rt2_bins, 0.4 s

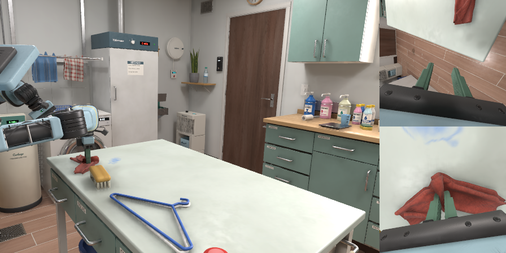R 555 7 876, 1 -1 -100, -18 -98 1, 9. L 480 224 1012, 58 1 -82, -82 0 -58, 40. Base. Camera 113 -1232 1300, 64 74 -20, 76 -65 3

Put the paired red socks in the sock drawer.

0 126 128 152 129 130 129 235 128 128 128 128 128 128 162 128 128 128
